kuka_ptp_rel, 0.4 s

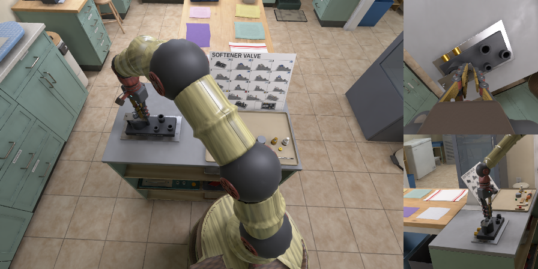R joints -22 29 23 74 0 54 70, 656 248 125, -1 0 -100, -75 -66 1, 15. Torso joints 266. Camera 44 173 861, 49 -17 -86, -32 -95 0

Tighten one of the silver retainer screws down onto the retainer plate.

PTP_REL {A1 -0.10, A2 0.02, A3 0.08, A4 -0.13, A5 0.04, A6 -0.08, A7 -48.18}
